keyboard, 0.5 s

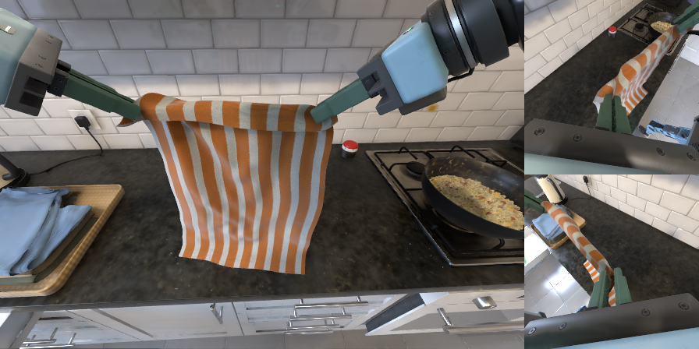R 86 110 254, -57 69 45, 58 -5 81, 11. L -186 109 259, 58 69 44, 50 13 -86, 3. Base. Head 0 42. Camera 1411, 0 67 74, 100 0 0

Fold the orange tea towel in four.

R> f19 w53 i2 e1 l1 x5 L> d1 f18 w53 i2 j1 x3
